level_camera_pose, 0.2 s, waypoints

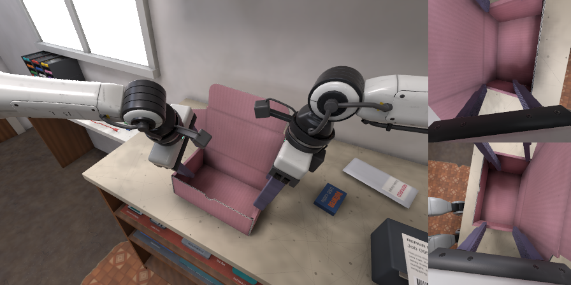R 120 383 289, -19 98 11, 49 -1 87, 75. L -53 388 392, 21 88 43, -29 48 -83, 75. Base. Camera 471, 0 64 76, 100 0 0
R530596322481598511549499587075 L487597348521588543471548417075 B500500500

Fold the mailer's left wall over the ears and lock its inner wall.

R530600322483598511550499587075 L485593348517597518461523411075
